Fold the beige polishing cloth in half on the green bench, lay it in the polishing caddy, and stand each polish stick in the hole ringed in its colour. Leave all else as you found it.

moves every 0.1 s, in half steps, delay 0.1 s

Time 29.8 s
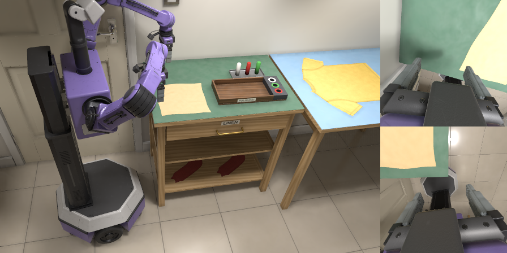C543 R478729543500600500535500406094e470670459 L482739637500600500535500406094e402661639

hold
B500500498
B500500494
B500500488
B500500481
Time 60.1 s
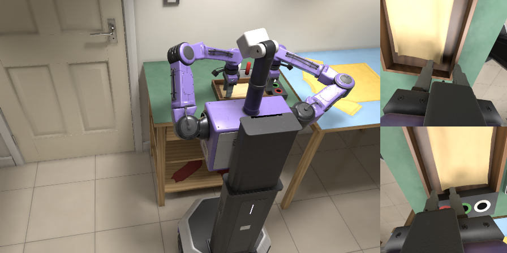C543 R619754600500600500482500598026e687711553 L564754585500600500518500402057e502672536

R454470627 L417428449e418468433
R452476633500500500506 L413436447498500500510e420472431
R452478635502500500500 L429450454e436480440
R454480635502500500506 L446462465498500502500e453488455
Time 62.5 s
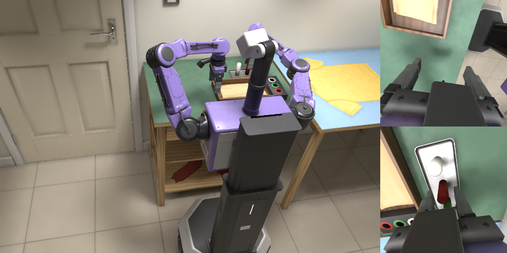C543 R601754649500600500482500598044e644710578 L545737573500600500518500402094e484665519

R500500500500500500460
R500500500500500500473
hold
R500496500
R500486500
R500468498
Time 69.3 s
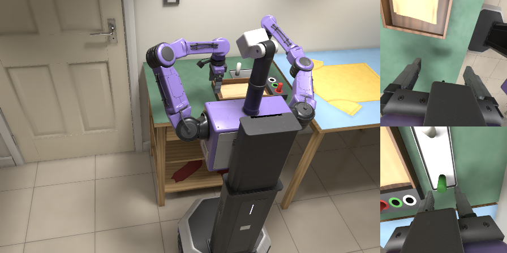C543 R616745653500600500482500598046e647706577 L545737573500600500518500402094e484665520

R496554496
R498542498
R498524498
hold
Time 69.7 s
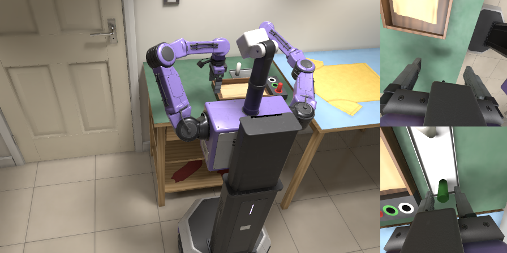C543 R616753652500600500482500598046e650710577 L545737574500600500518500402094e484665520

hold
R500502500500500500460
R500500500500500500460
R500500500500500500460
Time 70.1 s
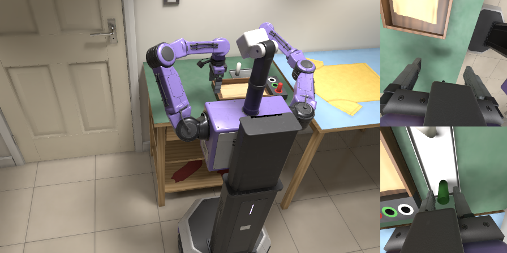C543 R616754652500600500482500598026e650710577 L545737573500600500518500402094e484665520

R500500500
R500498500
R500486500
R500468498
R504442492
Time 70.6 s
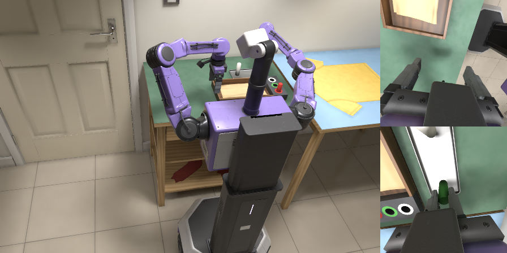C543 R616753652500600500482500598023e650710577 L545737574500600500518500402094e484665520

R509424481e513470489
R523430455e551476479
R534446428
R548470401
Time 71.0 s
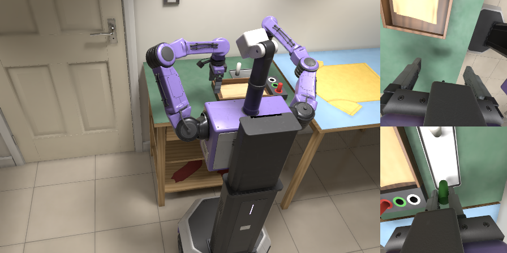C543 R618743648500600500482500598023e652706575 L545737574500600500518500402094e484665520

R557486385
R560496375
R560500373e611512423
R555504381
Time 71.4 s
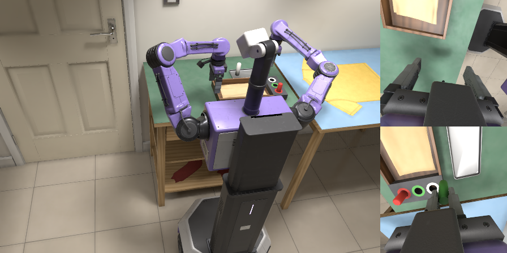C543 R626740631500600501482499598023e672704565 L546737573500600500518500402094e484665520

R548508395
R537510422
R523512449
hold
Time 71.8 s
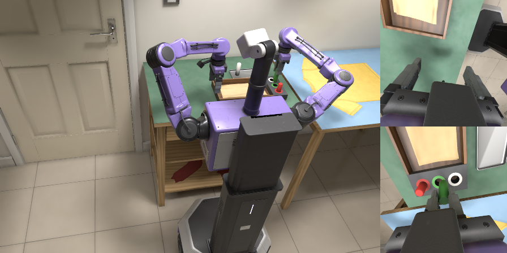C543 R634741615500600500482499598023e686707554 L546737573500600500518500402094e484665520

hold
hold
R500500498
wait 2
R500504500
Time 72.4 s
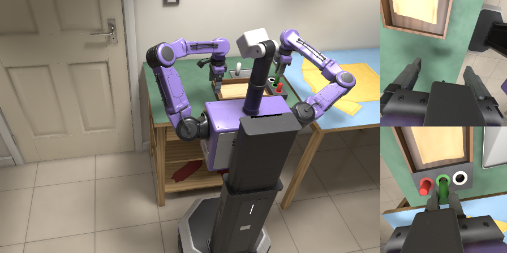C543 R635742613500600500482500598023e688708551 L545737573500600500518500402094e484665520

R500510500
R500520500
R500530500
R500542500
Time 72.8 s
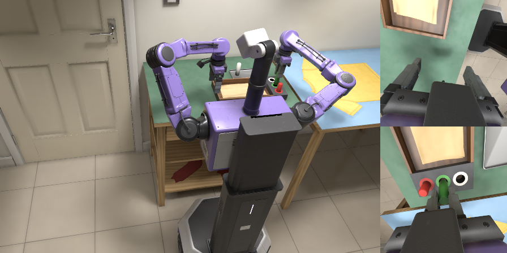C543 R635744613500600500482500598023e688708551 L545737573500600500518500402094e484665520

R500548500
R500544500
R500534500
R500520498
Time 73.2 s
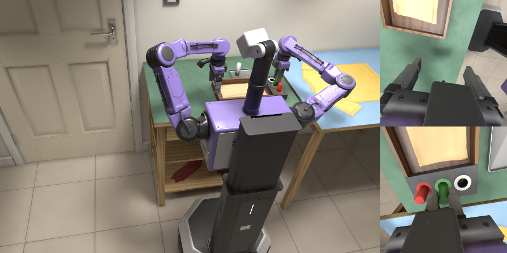C543 R635751613500600499482501598023e689711551 L545737574500600500518500402094e484665520

hold
hold
R500500500
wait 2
R500498500500500500511
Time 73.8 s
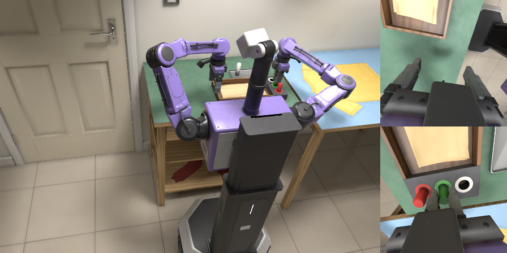C543 R635753613500600500482500598023e689712550 L545737573500600500518500402094e484665520

R500494500
R500482500
R498470502
R488452507e487488513
